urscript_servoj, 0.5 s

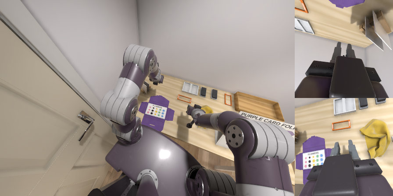R joints -22 -13 79 92 4 -22 3, 447 -37 935, 66 24 -71, 28 -96 -6, 30. L joints 11 4 50 93 -93 1 -81, 505 280 964, 52 12 -85, -29 96 -4, 20. Torso joints 718. Base. Camera -2 39 1580, 45 30 -84, 56 -83 0
servoj([-0.3887, -0.2319, 1.3734, 1.6035, 0.0777, -0.3845, 0.0450]) # right
rq_move(175) # right
servoj([0.1942, 0.0755, 0.8720, 1.6312, -1.6248, 0.0138, -1.4110]) # left
rq_move(201) # left
set_torso([0.718])
set_base([0.000, 0.000, 0.0000])

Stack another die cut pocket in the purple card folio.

servoj([-0.3889, -0.2326, 1.3737, 1.6041, 0.0764, -0.3846, 0.0461]) # right
servoj([0.2561, 0.5037, 0.2478, 1.7136, -0.8441, 0.4784, -1.5586]) # left
